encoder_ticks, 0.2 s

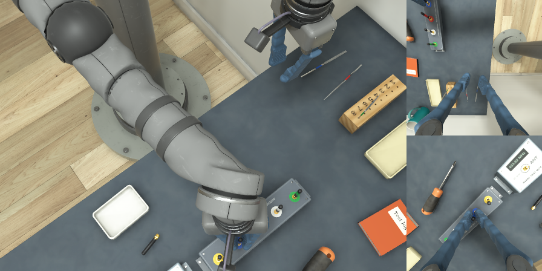R joints 69 -13 -6 25 31 -101 74, 756 -66 69, 19 4 -98, -47 -87 -13, 6. L joints 80 32 -68 97 134 -136 24, 540 140 216, 0 0 -100, -100 0 0, 22. Camera 801 -167 821, -33 18 -93, 48 88 0
2831,1903,1984,2338,2406,904,2891,6,2957,2407,1273,3146,3578,495,2317,22

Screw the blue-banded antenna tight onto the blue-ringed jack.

2830,1891,2041,2338,2354,907,3293,0,2957,2407,1273,3146,3578,495,2317,22
